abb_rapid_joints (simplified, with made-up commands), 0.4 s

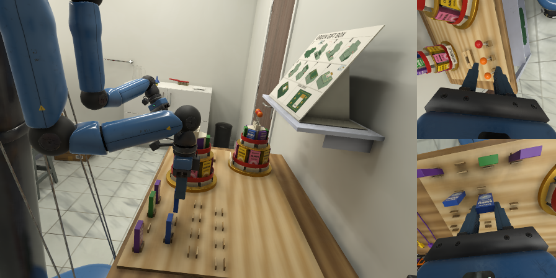R joints -11 -2 106 0 -104 20, 416 -152 116, 0 0 -100, 16 99 0, 35. L joints 53 -3 106 36 -101 2, 384 407 152, 46 -35 -81, -59 56 -58, 36. Torso joints 838. Base. Camera 339 -821 523, 20 92 -33, 98 -17 11
T_ROB_R: MoveAbsJ [-10.9,-1.9,105.9,-0.1,-104.0,20.3], v10, fine, tool0;
T_ROB_R: g_MoveTo 35.2;
T_ROB_L: MoveAbsJ [53.3,-2.8,105.9,36.2,-100.9,2.3], v10, fine, tool0;
T_ROB_L: g_MoveTo 35.7;
Set_torso [838.0];
Set_base [0.0,0.0,0.0];

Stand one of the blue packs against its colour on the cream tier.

T_ROB_R: MoveAbsJ [-18.6,10.5,99.8,-0.2,-110.1,13.5], v300, fine, tool0;
T_ROB_R: g_MoveTo 32.7;
T_ROB_L: MoveAbsJ [53.4,-2.9,106.0,36.3,-100.9,2.3], v10, fine, tool0;
Set_base [-0.1,0.2,0.0];
